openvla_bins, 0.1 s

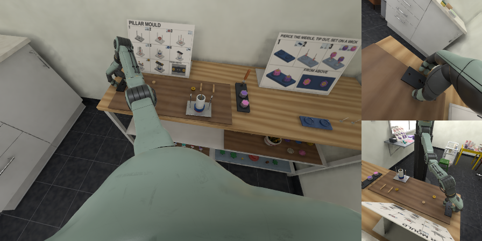R -384 -238 849, 10 53 84, -99 -6 16, 66, tips 19 13 149, 31 98 150, 8 98 150, -13 49 80. Camera 629, 0 -52 -86

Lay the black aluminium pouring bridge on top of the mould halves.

129 130 126 128 125 129 145 128 128 128 128 128 128 128 128 128 128 128 128
